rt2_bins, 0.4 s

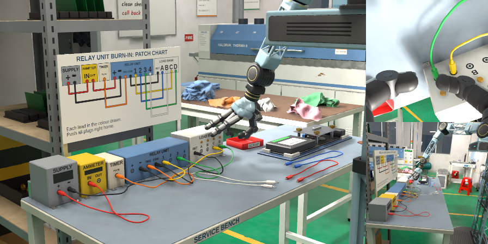R 771 -244 95, 35 15 -93, 22 95 23, 22, tips 0 -24 158, 30 125 157, 0 21 160, -30 124 158. Base. Camera -629 1092 571, 78 -59 -21, -61 -79 -1

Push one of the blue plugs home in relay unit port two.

0 107 117 148 125 129 21 218 128 128 128 128 128 128 128 128 128 128 128 128 128 128 128
